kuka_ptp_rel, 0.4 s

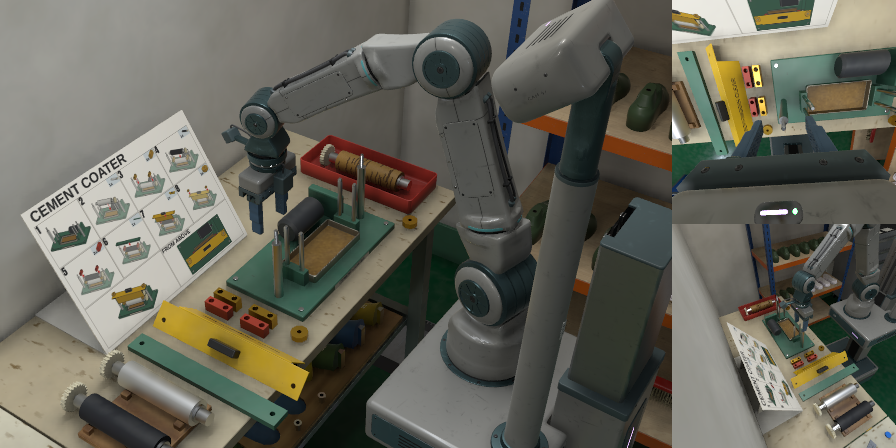R joints 15 15 26 111 -8 55 13, 498 55 203, 1 0 -100, 4 -100 0, 61. Torso joints 484. Base. Camera -352 1030 1208, 46 -64 -62, -81 -59 1

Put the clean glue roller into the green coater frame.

PTP_REL {A1 -10.74, A2 1.53, A3 2.40, A4 -1.56, A5 -1.69, A6 0.62, A7 13.79}
